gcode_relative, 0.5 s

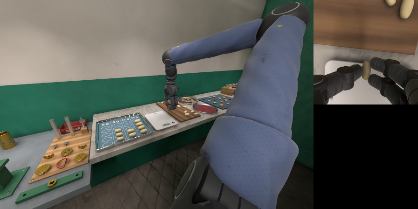R 424 -738 83, 0 -2 -100, -90 43 0, 9, tips 0 -16 177, 15 16 178, -15 15 179. Base. Head -56 22. Camera 103 -84 406, 52 -77 -38, -83 -56 0

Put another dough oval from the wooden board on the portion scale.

G91 G1 X29.0 Y75.4 Z-31.0 A0.1 B0.1 C-0.7 S0.0
